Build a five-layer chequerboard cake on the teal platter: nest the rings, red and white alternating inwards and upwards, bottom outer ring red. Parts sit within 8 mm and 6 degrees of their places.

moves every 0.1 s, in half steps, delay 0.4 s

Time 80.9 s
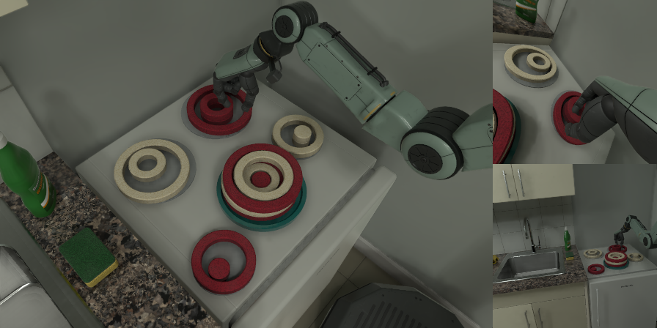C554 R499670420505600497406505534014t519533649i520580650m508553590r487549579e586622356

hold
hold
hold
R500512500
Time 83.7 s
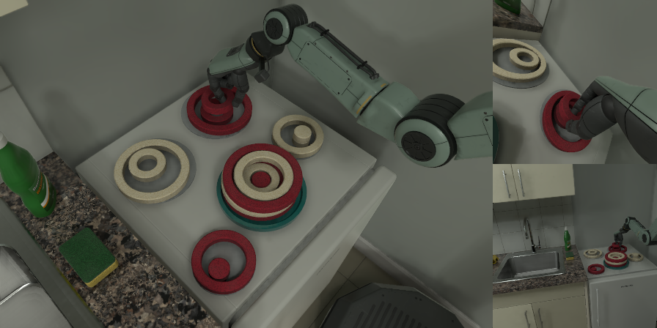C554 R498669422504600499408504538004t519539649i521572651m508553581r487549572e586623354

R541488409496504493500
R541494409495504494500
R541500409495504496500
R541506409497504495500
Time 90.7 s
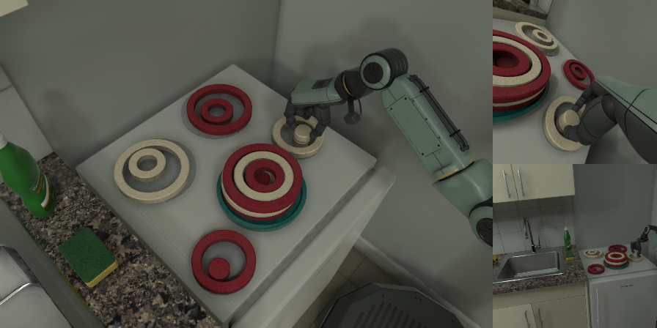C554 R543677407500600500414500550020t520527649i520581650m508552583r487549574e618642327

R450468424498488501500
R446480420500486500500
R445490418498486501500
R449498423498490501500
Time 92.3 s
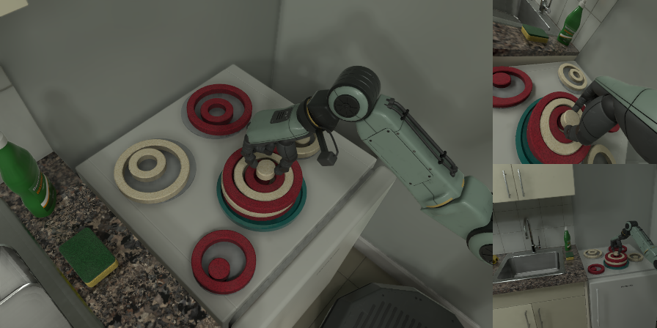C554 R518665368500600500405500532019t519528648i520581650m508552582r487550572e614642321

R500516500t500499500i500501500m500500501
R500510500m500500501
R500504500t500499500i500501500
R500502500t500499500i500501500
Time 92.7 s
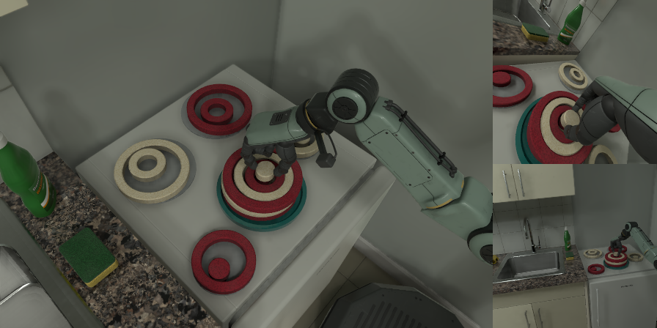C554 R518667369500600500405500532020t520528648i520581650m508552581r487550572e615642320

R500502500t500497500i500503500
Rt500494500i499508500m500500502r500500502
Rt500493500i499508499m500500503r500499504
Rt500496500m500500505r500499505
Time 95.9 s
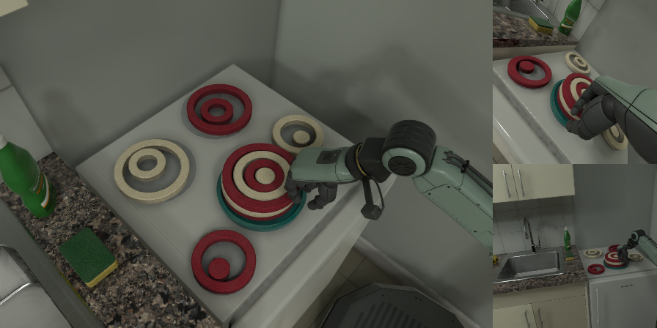C554 R538673352500600500411500546004t519539648i521573650m508552590r487548579e640643305

R504496498i500500501
R504492495
R504478495
R504462495
R502454499
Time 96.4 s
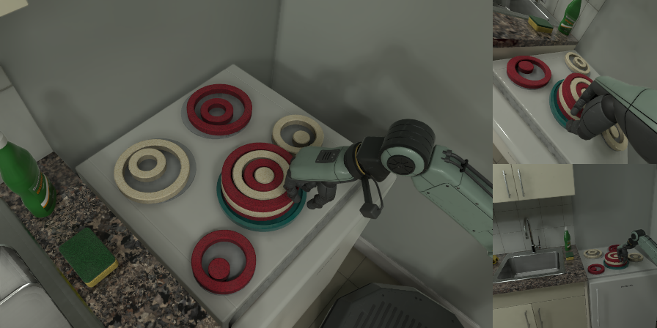C554 R538672352500600500411500546004t519539648i521573650m508552590r487548579e640643305

R500454500
R500472500
hold
R500498500
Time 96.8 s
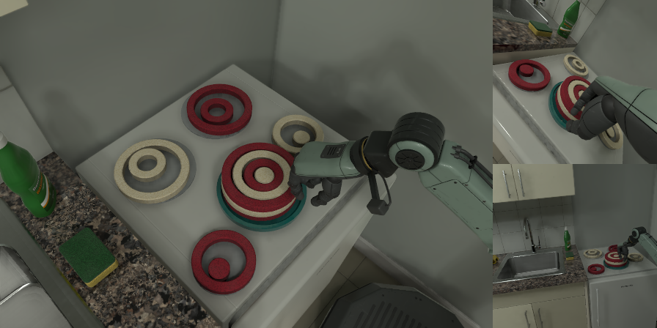C554 R539665352499600500411499546004t519539648i521573651m508552590r487548579e638643306

hold
hold
hold
hold
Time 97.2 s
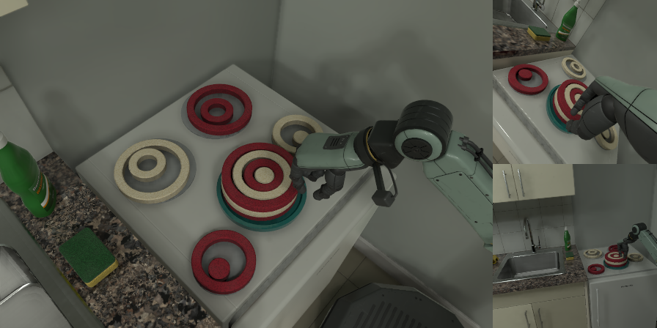C554 R539661352500600500411500546004t519539648i521573651m508552590r487548579e636644307

R496490502t500497500i499503499
R488480504500498500500t500494500i499506499
R474478511500496500500
R457478517500494500500
R437482526501492502500
R422490531501490502500
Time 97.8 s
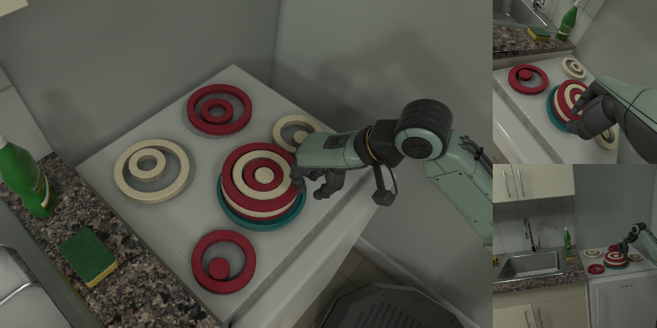C554 R539660352499600500411499546006t519538649i521574650m508552590r487548579e634644308

R413498536501488502500
R409504537499488503500
R406512536500486504500
R407520538502484504500
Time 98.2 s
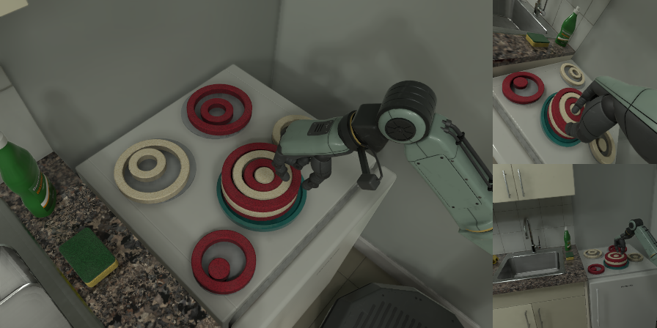C554 R527656356499600500409499541012t519534648i521578650m508552590r487548579e620643315

R411528536502484504500
R412534534502486504500
R414542535502486504500
R418548533500486504500
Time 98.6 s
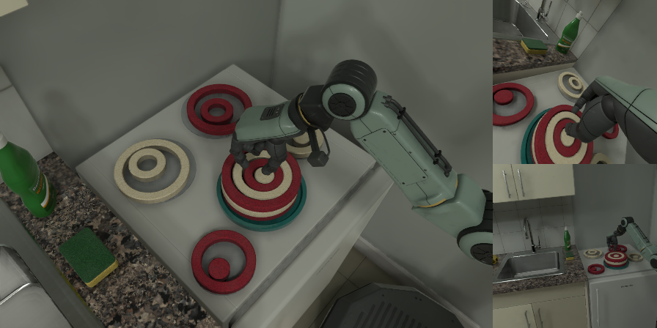C554 R507657364498600500405498531013t519534648i521578650m508552590r487548579e603639325

R429552527500488504500
R438550525503490505500
R454546519503494505500
R466538513502496504500
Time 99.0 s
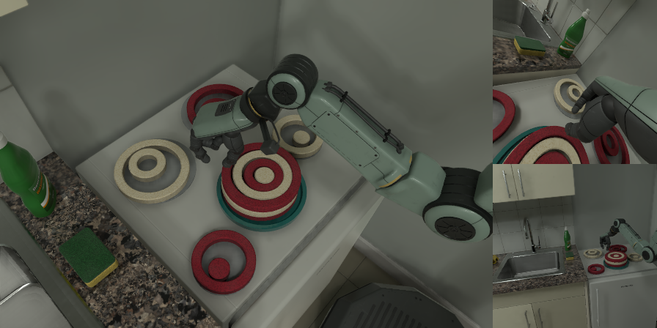C554 R487666372497600500402497520013t519534648i521578650m508552590r487548579e590633332

R479528508
R488518504501498502500
R495510503
hold
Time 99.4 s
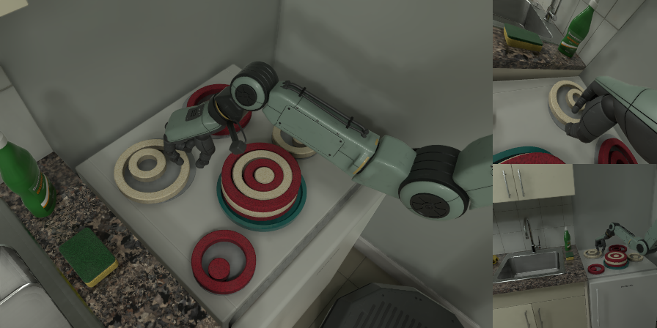C554 R474676377496600500401496513013t519534648i521578650m508552590r487548579e582628337

hold
hold
R502514499
R500526500
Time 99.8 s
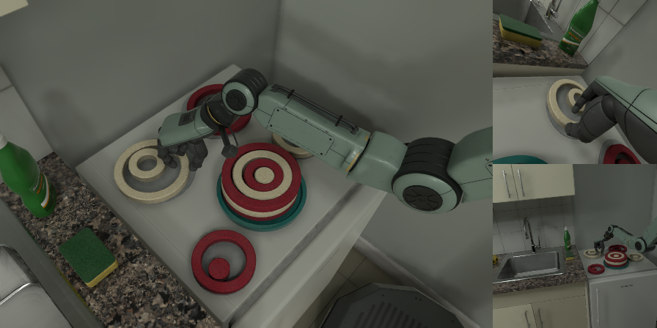C554 R472679378495600500401495512013t519534648i521578650m508552590r487548579e580627338

R500528500
R500522500
R502518499
R500512500t500502500
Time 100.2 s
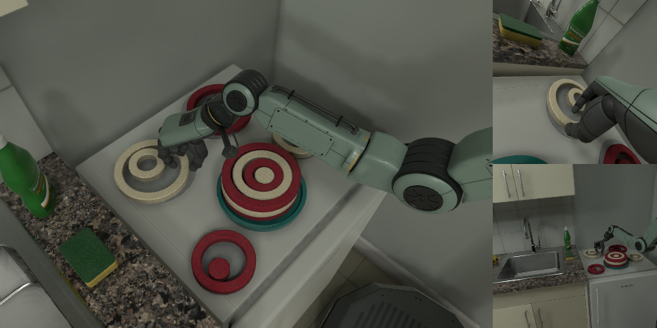C554 R472681378495600500401495512013t519534648i521578650m508552590r487548579e581627338

R500508500t500505500i500497500
R500504500
Rt500504500i500497500
R500502500t500504500i500496500
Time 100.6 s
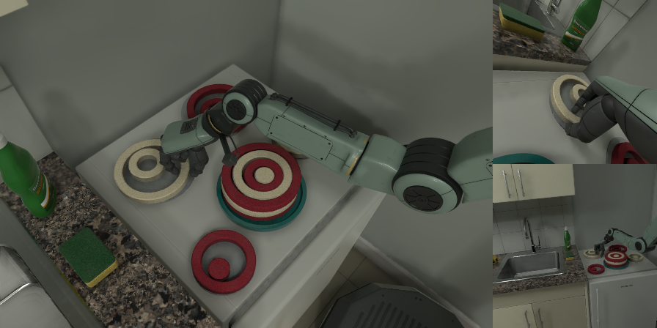C554 R472686378495600500401495512013t519534648i521578650m508552590r487548579e580627338

Rt500499500
Ri500496500
Rt500503499i500498499m500500499
Rt501508498i501495498m500500497r500500497
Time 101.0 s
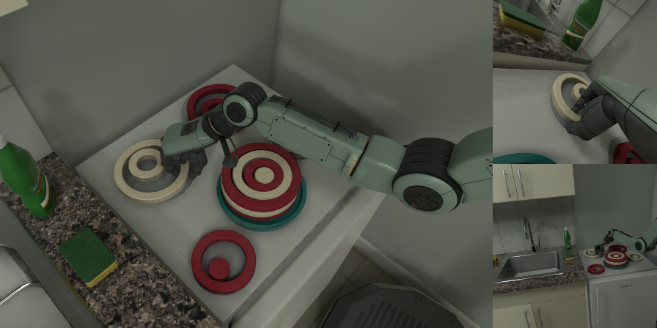C554 R472687378495600500401495512006t519539649i521575650m508552590r487548579e580627338

Rt501512497i501492497m500499496r500500496
R500498500500500504500m500500496
R500494500501500506500m500500496r500500497
R502488499501500511500t501509498m500500496r500500497
R504482498502500517500m500500496r500500497
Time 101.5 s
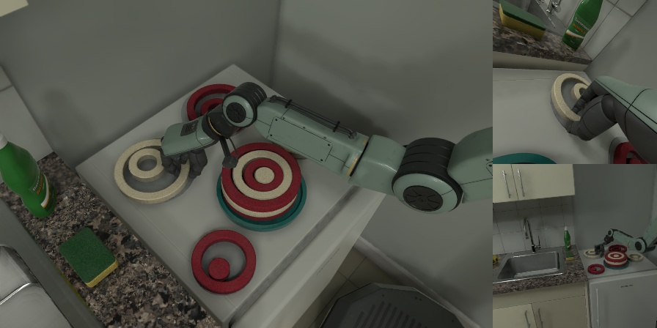C554 R472687378495600500401495512005t519539648i521573649m508552588r487548578e580627338

R506474499502500521500t501508498m500500496r500501497
R509458500503500523500i502491497m500500496r500501497
R517436498503500514500
R531418495m500500497r500501497
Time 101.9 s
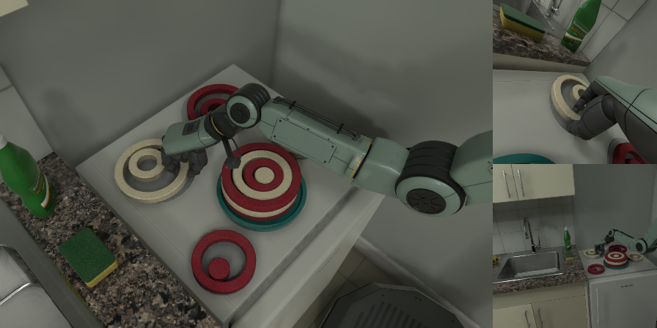C554 R472685378488599501401488512003t519541648i521573650m508552583r487548574e585630336

R556424492500498500500
R580442489m500501498r500501498
R594460486501496497500
R598472486t501507498m500502499r499502499
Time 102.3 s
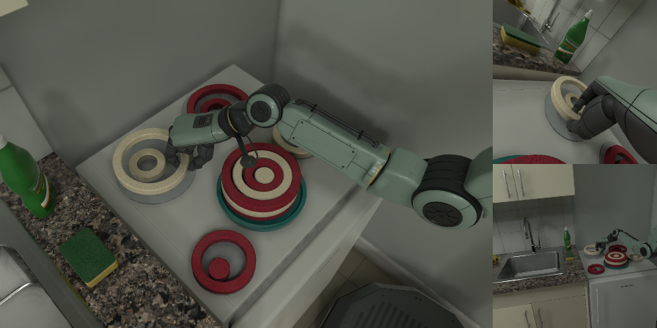C554 R474674378476597503404476511002t520541648i522573650m508552579r487549570e592634333

R600484485501498497500
R604494483501496497500
R604500483
R602504484501498497500
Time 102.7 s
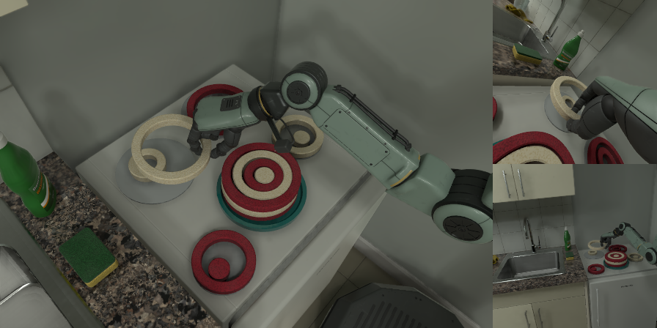C554 R492662375476597504403476509003t520541648i522573649m508553577r487551568e605639328

R596510485501498497500
R586514488
R569514490499498498500
R554514491
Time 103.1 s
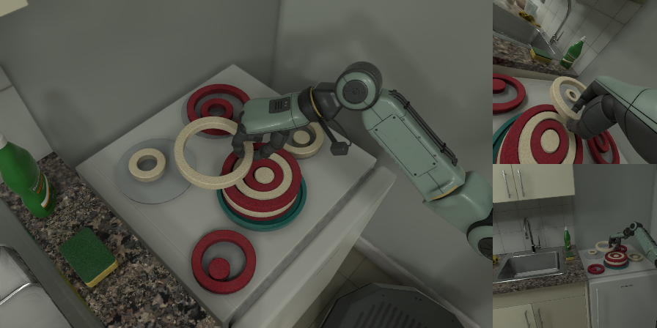C554 R515660372476597505403476507003t520542648i522573649m508554576r486552567e621643318

R538512494
R523506497
R511504499
hold
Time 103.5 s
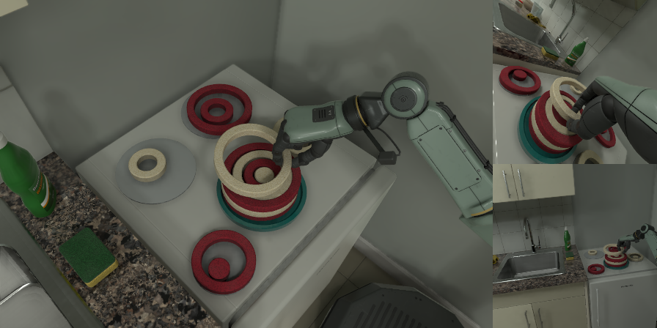C554 R532662369476597505403476506003t520542648i522573649m508554576r486552567e631644309

hold
hold
R500512500495500491500
R499524498491500487500t501505499i500493498
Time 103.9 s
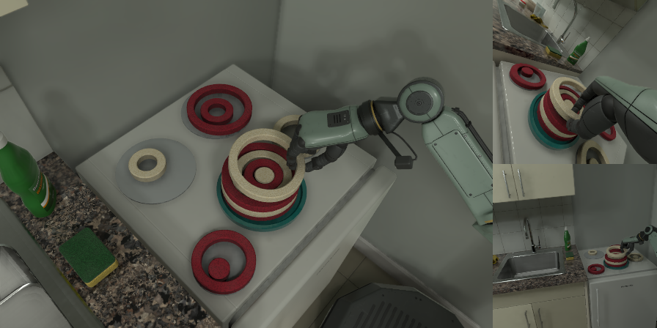C554 R537664368477597505403477506003t520542648i522573649m508554576r486552567e632644307

R499520498493498490500t500502500i500498500
R500510500t500499500i500501500
R500504500
Rt500499500
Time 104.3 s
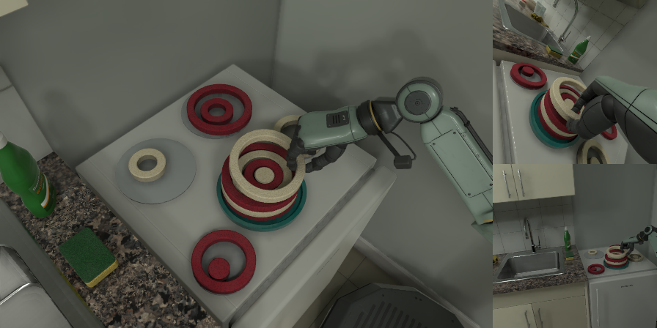C554 R537666368482598502402481506003t520542648i522573649m508554576r486552567e631644309

R500502500t500499500i500501500
Rt500497500i500503500
Rt500497500
Rm500500501r500500501
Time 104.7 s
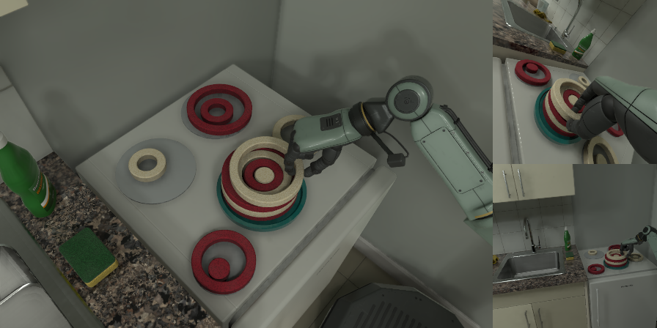C554 R537668368484599500401484506005t519540648i522575650m508554576r486552567e630644310

Rt500497500i499501500m500499506r500498505
Rt500497500m500500507r501497508
Rt500497500i499501500r501497508
R500490500m500499507r500499506
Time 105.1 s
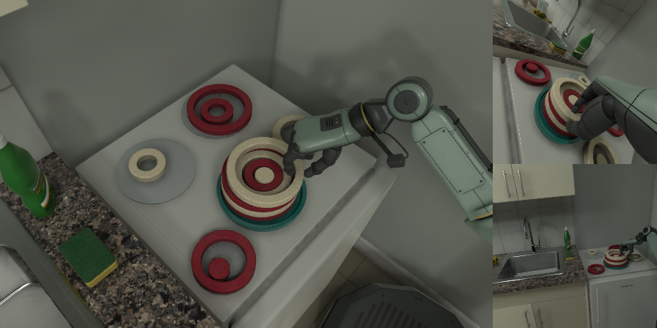C554 R537669368484599500401484506010t519537648i522578650m508554576r486552567e630644310

R500478500m500498505r500499504
R497466495m500499505r500500503
R493458486
R478464466501500497500m500500502r500500501
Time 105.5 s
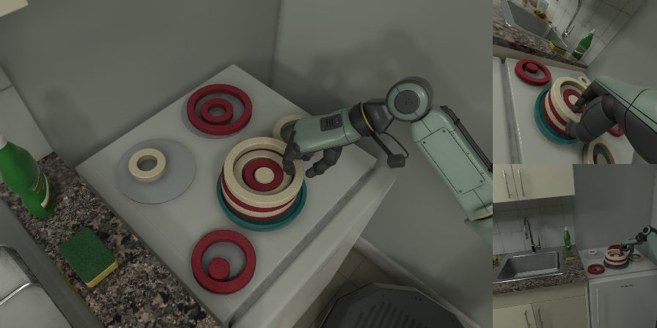C554 R537668368484599500401484506013t519534648i521579650m508554584r487549576e630644310

R465476444499500494500
R454490427499500494500
R449504418499500494500
R449518418500500491500
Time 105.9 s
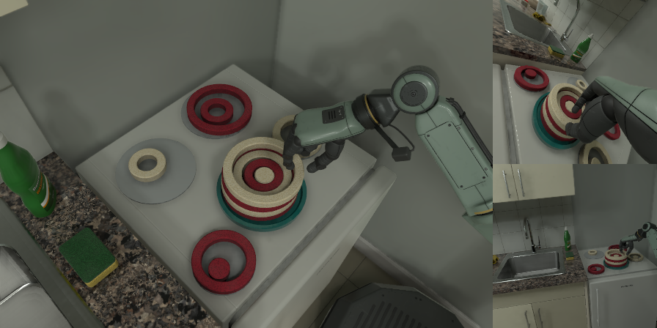C554 R535660364485599501401485506013t519534648i521579650m508552589r487549579e628644312

R451528422500500491500
R453538425499500494500
R457544430499498494500
R463548440499498494500
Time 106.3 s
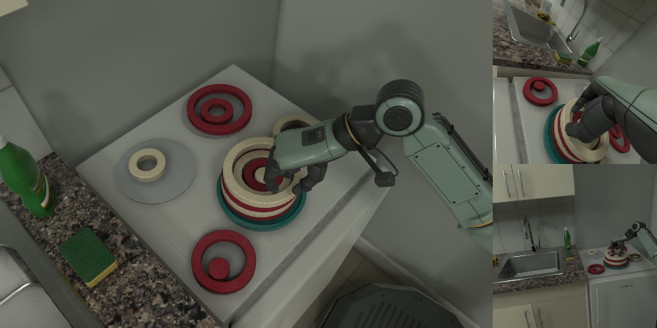C554 R524660347492600501401492506013t519534648i521579650m508552589r486548580e627644312

R468548451498500496500
R476544463499500498500
R485538474499500498500
R492526484
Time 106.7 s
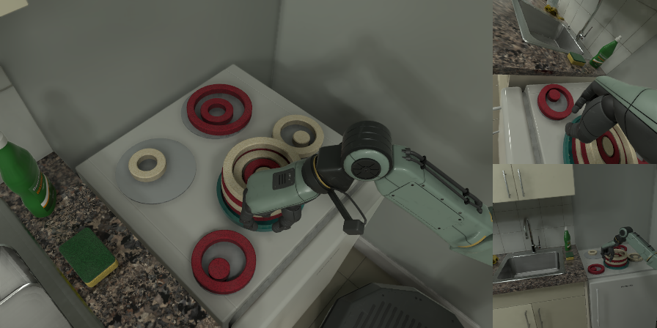C554 R515670331498600501400498506013t519534648i521579650m508552589r486548580e624644312

R495516491
hold
R500502500
hold
